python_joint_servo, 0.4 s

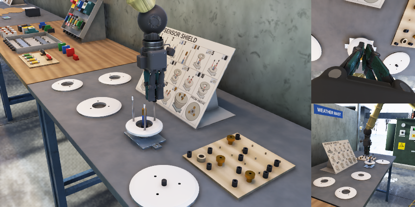R joints 127 -9 -22 112 47 -28 -15, 660 -355 148, -3 -5 -100, -57 -82 5, 7. Torso joints 775. Camera -136 -812 555, 78 45 -43, 49 -87 0
arm.servo_j([2.219, -0.160, -0.384, 1.951, 0.818, -0.488, -0.270])
arm.gripper.move(0.007)
torso.move(0.775)

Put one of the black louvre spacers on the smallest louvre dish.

arm.servo_j([2.170, -0.052, -0.314, 1.938, 0.848, -0.379, -0.337])
arm.gripper.move(0.000)
